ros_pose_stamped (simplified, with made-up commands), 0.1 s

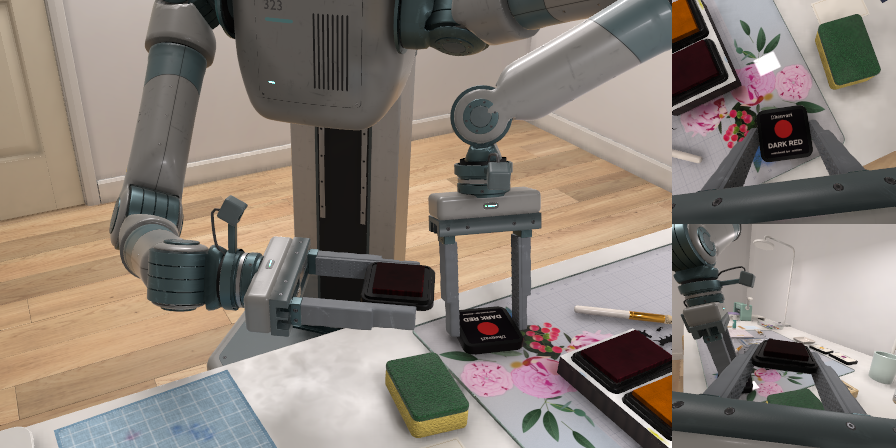R 588 288 123, -17 98 0, 98 17 -1, 76. L 473 368 22, 30 16 -94, 46 -89 0, 76. Camera 1213 421 565, -83 -28 -49, -32 95 0
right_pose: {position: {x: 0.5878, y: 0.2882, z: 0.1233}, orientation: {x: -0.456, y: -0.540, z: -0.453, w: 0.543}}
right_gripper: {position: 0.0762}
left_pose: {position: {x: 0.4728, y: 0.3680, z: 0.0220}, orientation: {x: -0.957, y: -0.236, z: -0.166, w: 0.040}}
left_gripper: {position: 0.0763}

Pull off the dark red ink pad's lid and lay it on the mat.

right_pose: {position: {x: 0.5879, y: 0.2881, z: 0.1232}, orientation: {x: -0.456, y: -0.540, z: -0.453, w: 0.543}}
right_gripper: {position: 0.0662}
left_pose: {position: {x: 0.4730, y: 0.3675, z: 0.0218}, orientation: {x: -0.957, y: -0.236, z: -0.165, w: 0.041}}
left_gripper: {position: 0.0923}
